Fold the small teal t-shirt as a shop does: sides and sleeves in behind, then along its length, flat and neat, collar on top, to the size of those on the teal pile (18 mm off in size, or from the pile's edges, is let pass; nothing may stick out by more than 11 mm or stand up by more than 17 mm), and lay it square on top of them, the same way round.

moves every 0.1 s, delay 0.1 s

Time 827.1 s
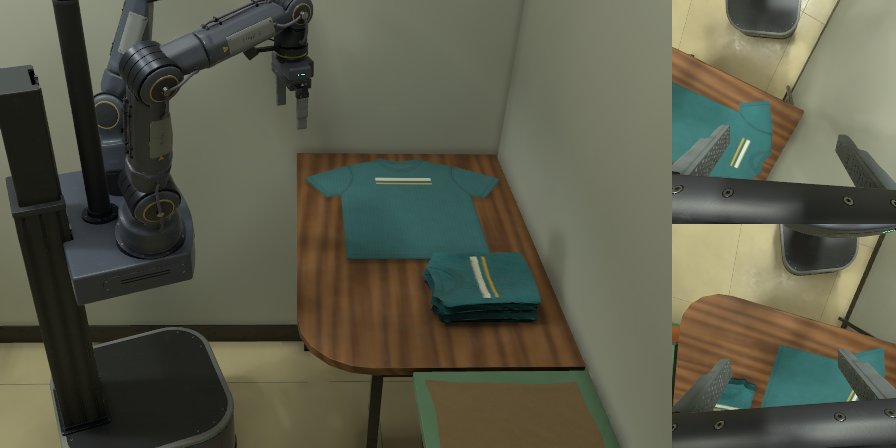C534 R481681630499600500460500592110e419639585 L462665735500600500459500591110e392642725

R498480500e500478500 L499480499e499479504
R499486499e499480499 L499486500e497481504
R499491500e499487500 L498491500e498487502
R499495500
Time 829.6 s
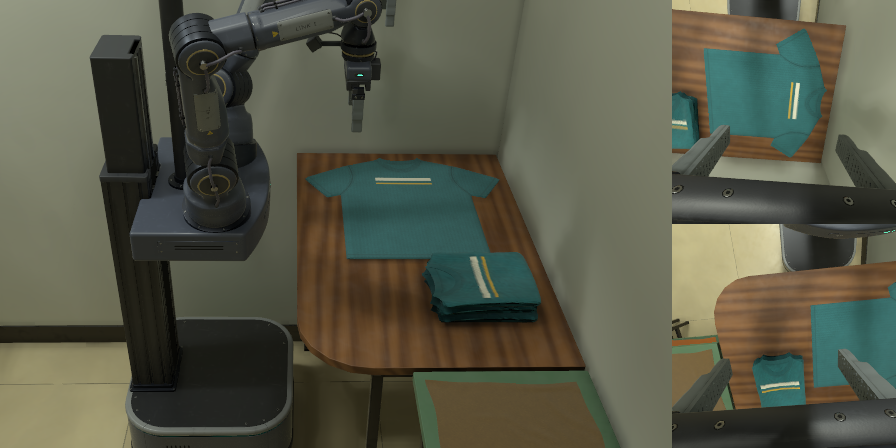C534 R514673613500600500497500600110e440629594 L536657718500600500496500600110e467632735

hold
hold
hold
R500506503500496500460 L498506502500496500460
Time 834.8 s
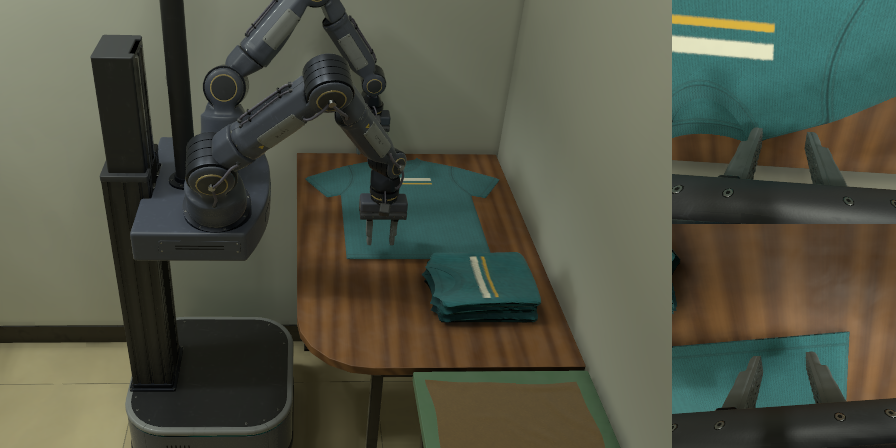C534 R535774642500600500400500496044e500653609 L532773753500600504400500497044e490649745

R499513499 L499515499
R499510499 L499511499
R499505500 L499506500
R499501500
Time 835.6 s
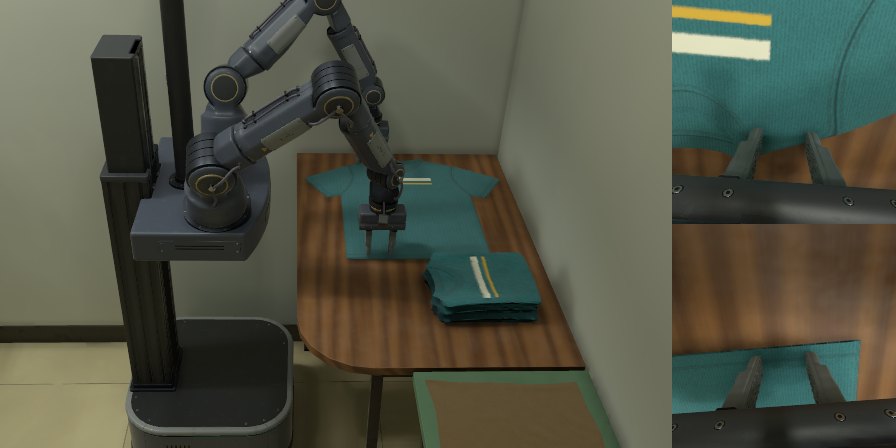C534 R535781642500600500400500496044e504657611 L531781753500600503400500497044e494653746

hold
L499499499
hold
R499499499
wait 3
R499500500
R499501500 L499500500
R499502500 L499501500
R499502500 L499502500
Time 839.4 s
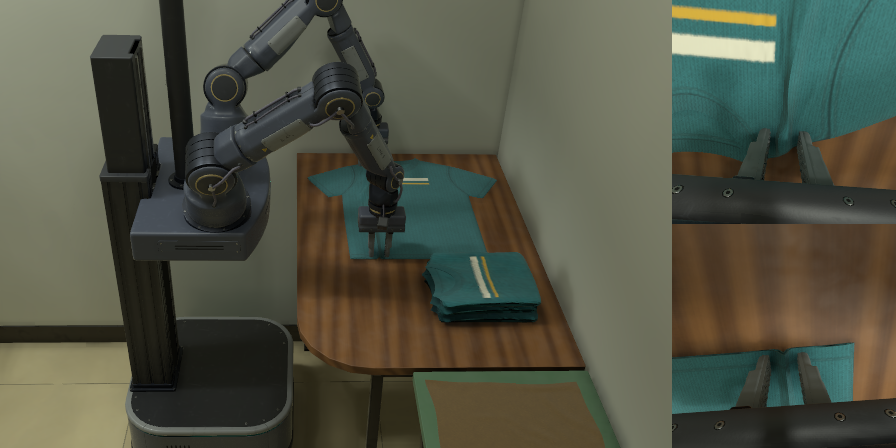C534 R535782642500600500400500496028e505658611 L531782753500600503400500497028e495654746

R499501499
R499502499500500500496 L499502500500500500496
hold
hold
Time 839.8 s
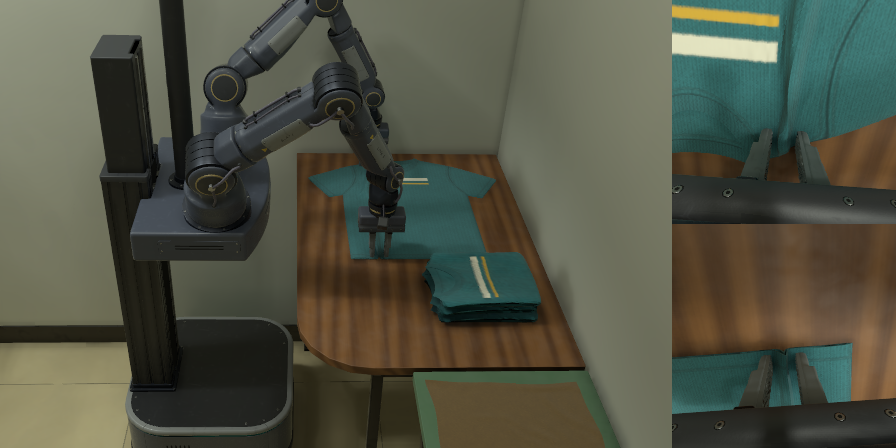C534 R535782642500600500400500496024e505658611 L532782753500600503400500497024e495654746

hold
R499501500500500500496 L498501500501500500496
R499502500 L498502500
hold
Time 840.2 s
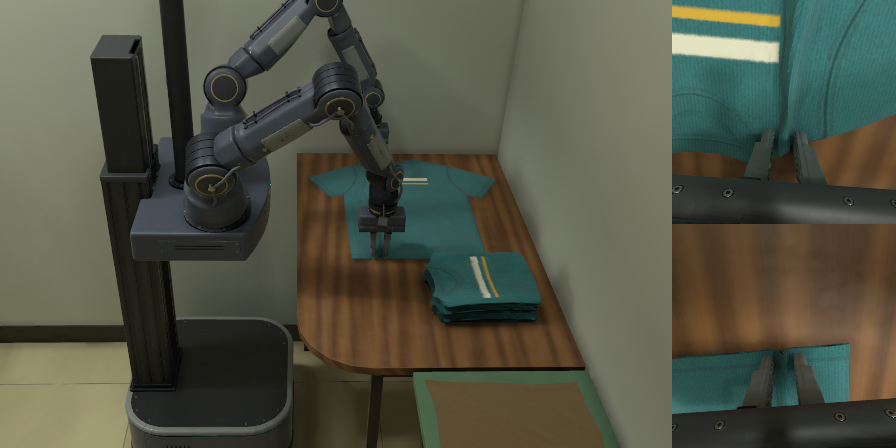C534 R535782642500600500400500496020e505658611 L532782753500600504400500497020e495654746

hold
R499502499500500500495 L498502500500500501495
hold
hold
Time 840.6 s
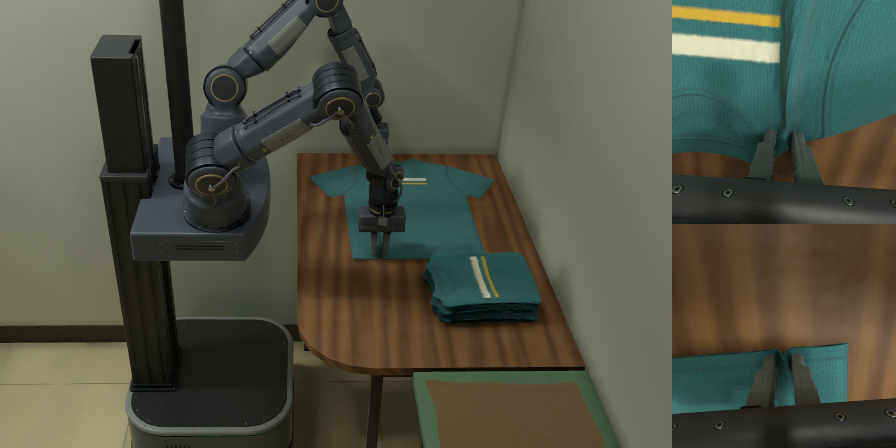C534 R535782642500600500400500496016e505658612 L532782753500600504400500497016e495654745

L499501500500500500500
R499501499500500500496 L499501500500500500496
L498502500
R499502499
hold
R499502499500500500494 L498502500500500500494
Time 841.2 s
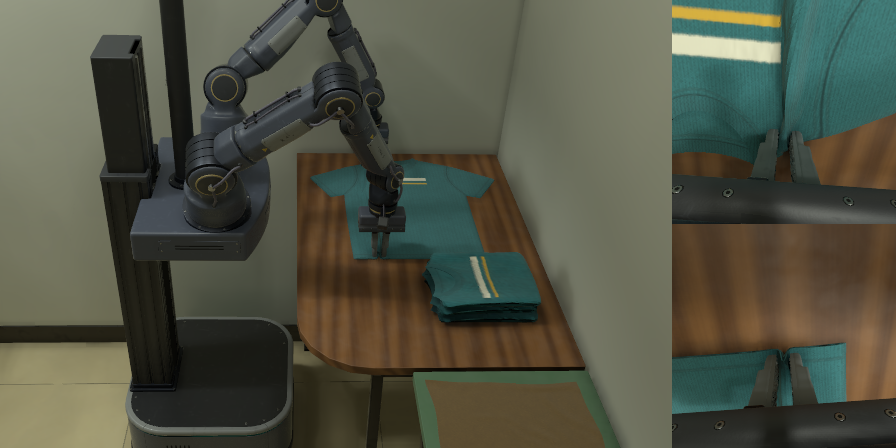C534 R535782642500600500400500496012e505658612 L532782753500600503400500497012e495654746

R499502499500500500494 L498502500500500500494
hold
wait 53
R500499499 L500498500
R502496499 L502495500
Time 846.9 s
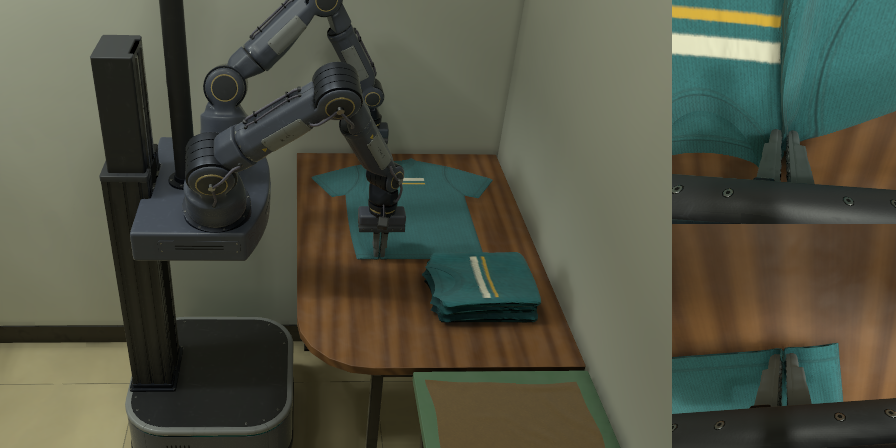C534 R535782642500600500400500496005e505658611 L531782753500600503400500497005e495654746

R504492499 L504491500
R505488499 L504488500
R505485499 L505485500
R507483500 L507483500
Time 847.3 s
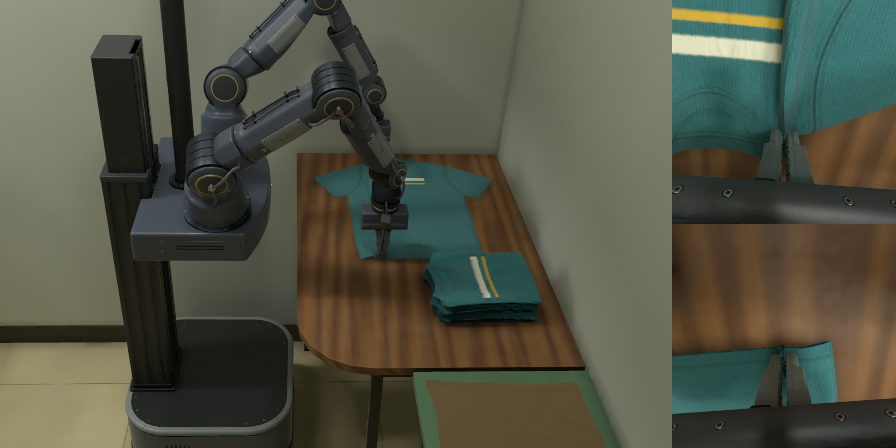C534 R537779642500600500400500496005e503657610 L533779753500600503400500497005e494653746

R508482500 L508482500
R509481499 L509481500
R510480499 L511479500
R512478499 L512478500
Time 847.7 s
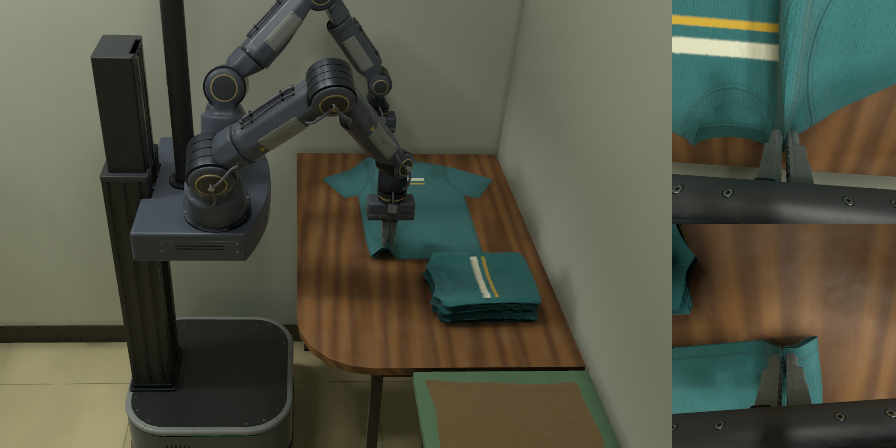C534 R540772641500600500400500496005e501654608 L537772753500600503400500497005e491650745

R512478499 L512478500
R513477499 L513477501
R514476500 L514476501
R515476500500501500500 L515476501501500501500
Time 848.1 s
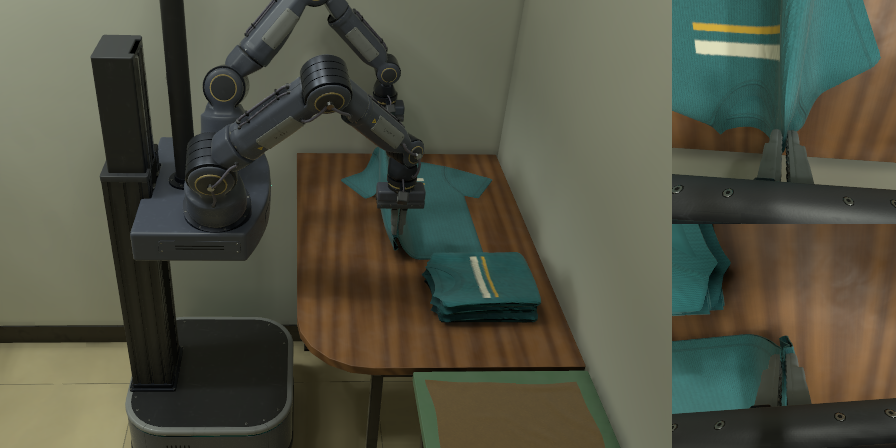C534 R546763641500600500400500496005e498652606 L542763753500600503400500497005e488647744

R515477500 L515476501
R515477501 L515477501
R515478501 L515478501
R516477501 L516478501
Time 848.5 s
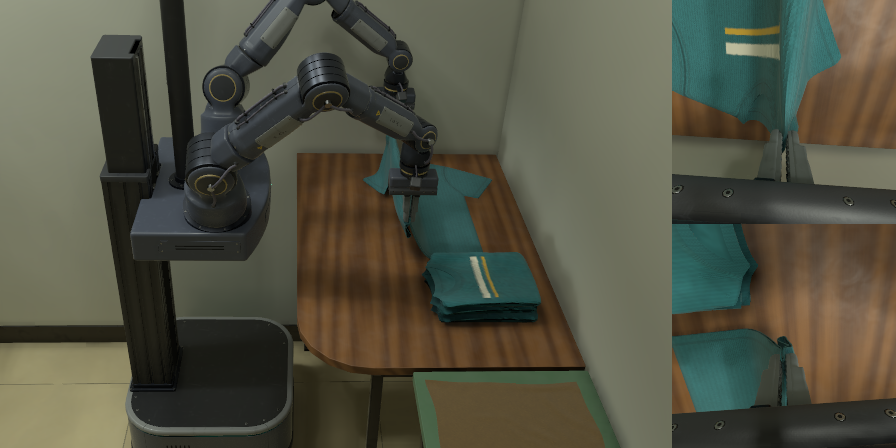C534 R552754641500600500400500497005e497651606 L548753753499600504400499497005e488646743

R515479500 L515479501
R515481501 L514480501
R514482501 L514481501
R513483501 L513483501
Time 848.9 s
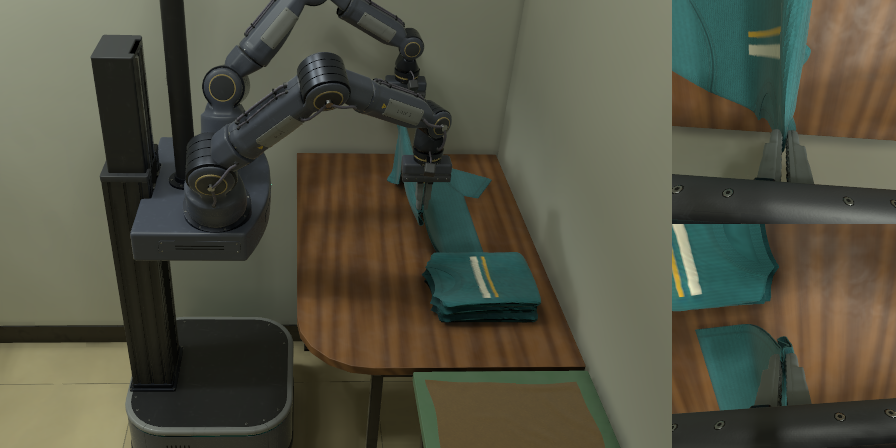C534 R559745641500600500400500497005e498651607 L555744753499600504400499497005e488646742

R512484500 L512485501
R510486500 L510487500
R508489500 L508489500
R506491500 L506491500
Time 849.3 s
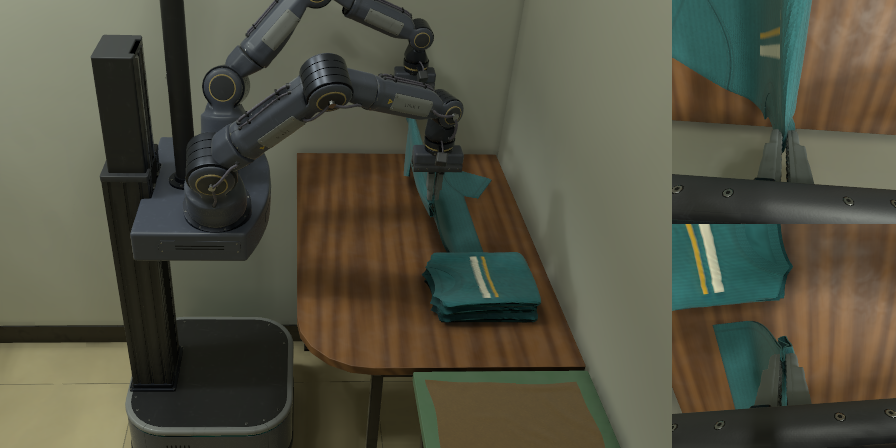C534 R564738641500600500400500497005e499652608 L561738753499600504400499497005e490648741

R503495500 L503494500
hold
L499499500
R499499499
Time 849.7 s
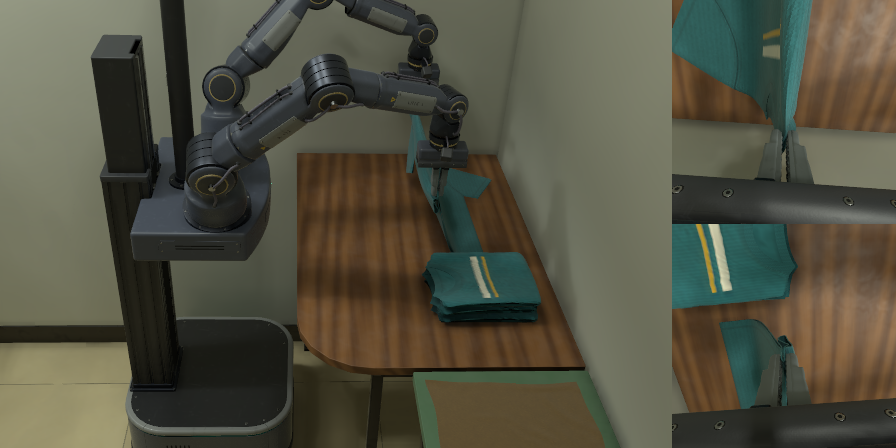C534 R566736642500600500400500497005e499652609 L563736753499600504400499497005e491648741

hold
hold
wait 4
R496502499 L496502500500500499500
R493505499500500499500 L493505499500500498500
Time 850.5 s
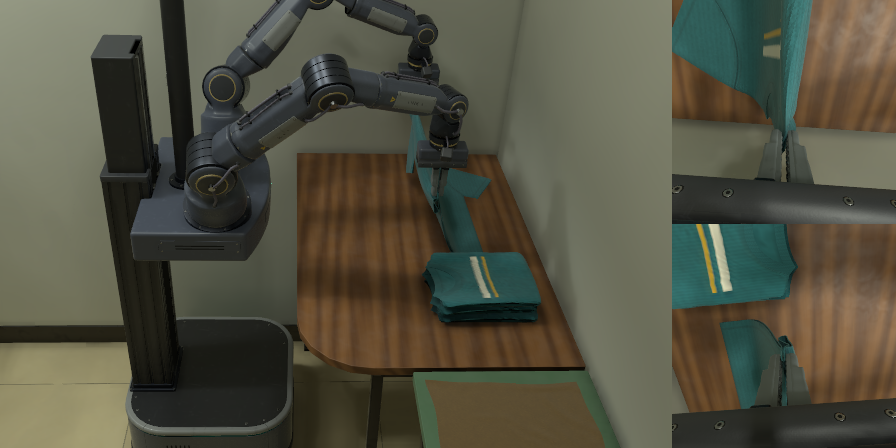C534 R566736642500600500400500497005e499652609 L563736753499600504400499497005e491648741

R490507499500500497500 L490507499500500497500
R490507499500500497500 L489507499500500497500
R489508499500500497500 L489508500500500497500
R489510499500500497500 L489509499501500497500
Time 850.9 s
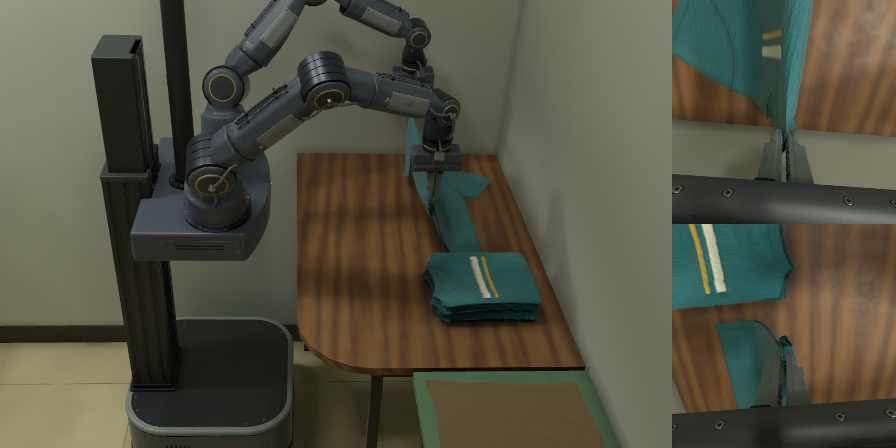C534 R563739642503600500400503497005e497650607 L559739753503600504400503497005e488646742

R488510499500500497500 L488510499501500497500
R487510498501500496500 L487510499500500496500
R486511498501500496500 L486511500500500496500
R485513498500500496500 L485512499500500496500
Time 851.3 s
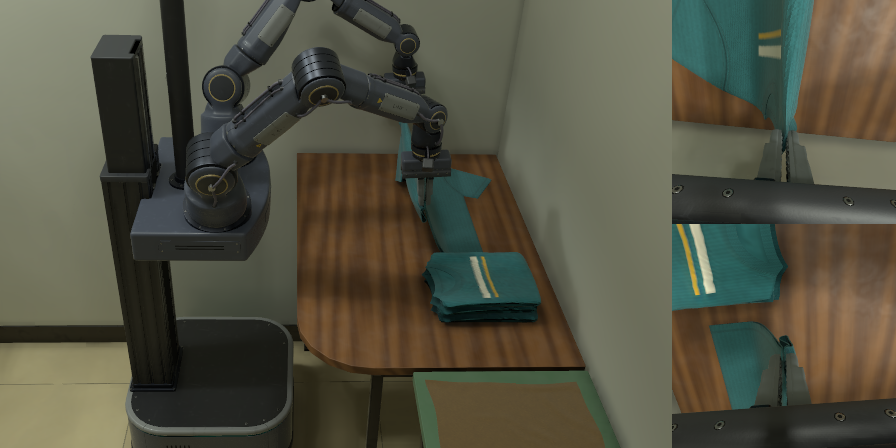C534 R559743641507600500400507497005e494648606 L555743753507600504400507497005e484643743

R485513499500500496500 L485513499501500496500
R485513499500500496500 L485513499501500496500
R484513499500500496500 L484513498500500495500
R484514498500500496500 L484514498500500495500
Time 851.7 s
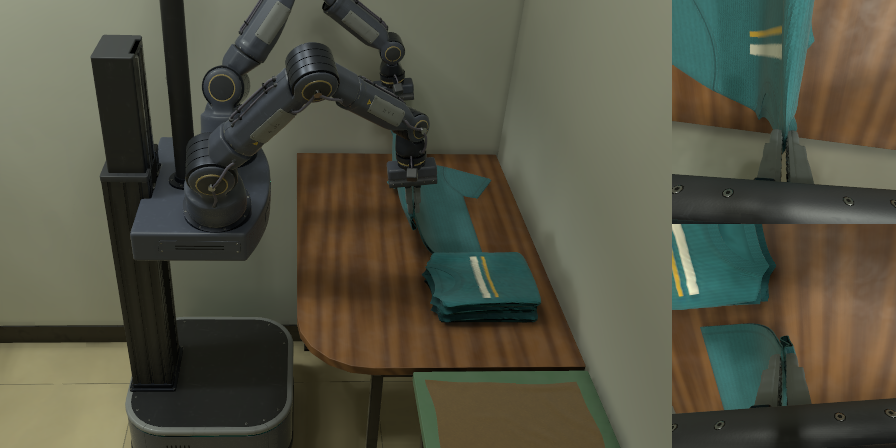C534 R553749641513599501401513497005e491645605 L549749753513599505401513497005e481641743

R483514499501500495500 L483514499500500495500
R483515498501500495500 L483515499500500496500
R483515498500500495500 L483514499501500495500
R484515498500500495500 L483515499501500495500
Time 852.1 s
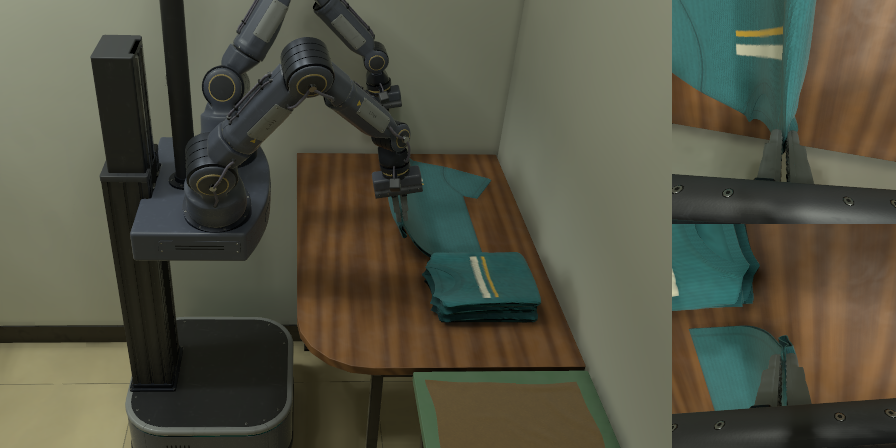C534 R547755641520598501402520497005e489643607 L543755753520598504402520497005e478640745

R484514499500500495500 L484514499500500495500
R484514499500500496500 L484515499500500496500
R483514499500500496500 L484514499500500496500
R483514498500500495500 L484514498500500495500
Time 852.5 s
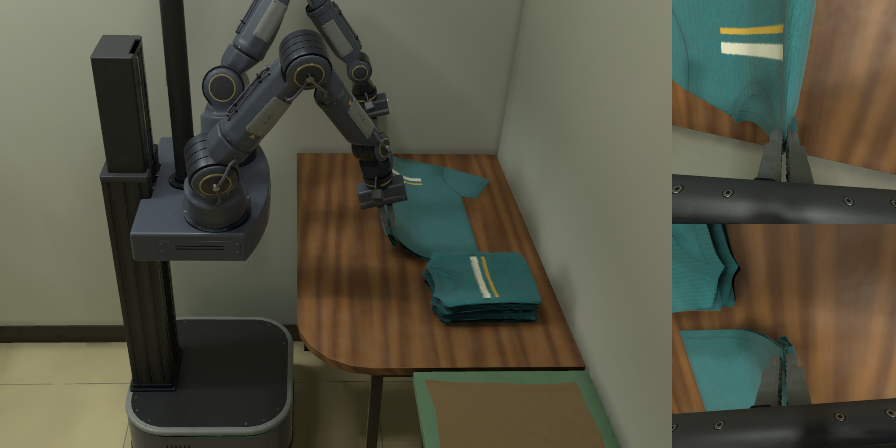C534 R540762641526596501404526497005e488642612 L536762753527596504404527497005e478639745

R483514498500500495500 L483514498501499495500
R483515499500499496500 L483513499501500496500
R484514499500500497500 L486511499500500496500
R486510499500500497500 L488509500500500496500
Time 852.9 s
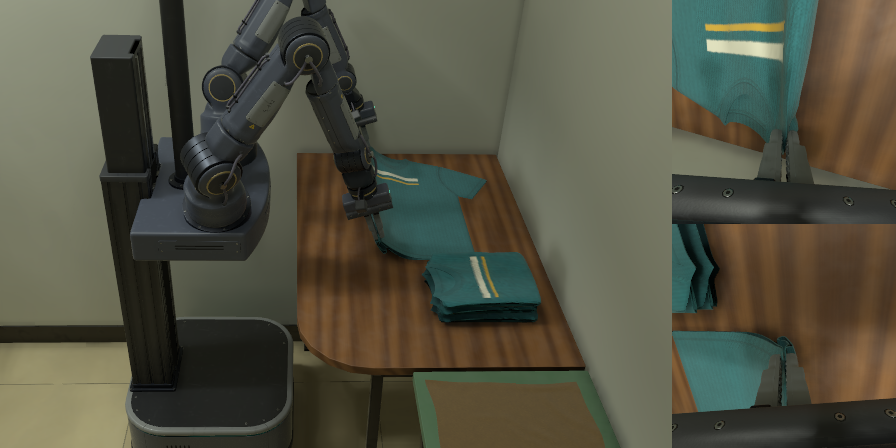C534 R533768640533595501406533496005e487640628 L529768752533594505406533497005e479640745

R488508499500501496500 L488509499500500496500
R489508498500501496500 L487510499500500496500
R488509497500500496500 L486510498501500497500
R487509497500500496500 L486510498501500497500e511507499
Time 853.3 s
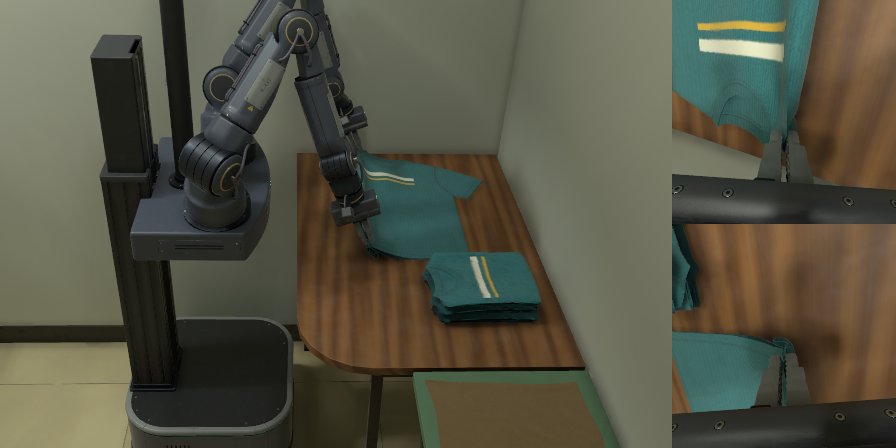C534 R528772641537593501407537497005e481647661 L525772753538592504408538497005e481642747

R488509498500500496500 L487509498500500496500e511508500
R488509498501500496500 L488509499500500496500e510509503
R488508498501500496500 L489508499500500497500
R489507498500500497500 L489507499501500497500
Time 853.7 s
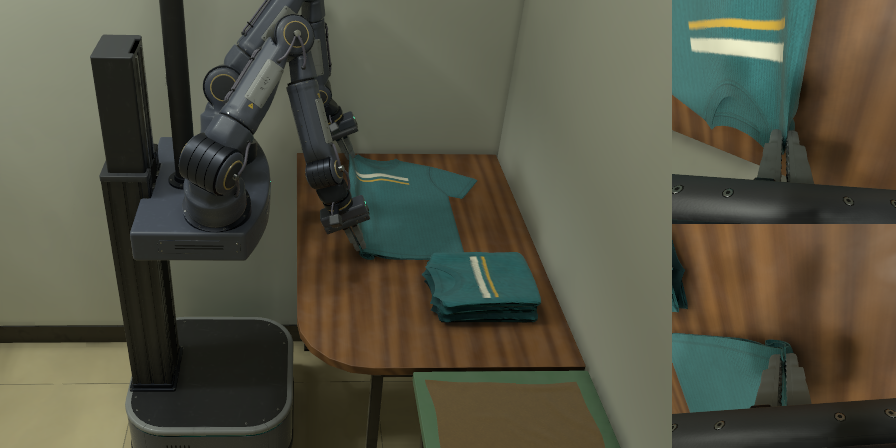C534 R523776640542591501409542497005e478657676 L519776752543590505410543497005e485646747

R490506498500500497500 L490506498501500497500
R491506498500500498500 L491505499500500497500
R493505499500500498500 L493503499
L495501499
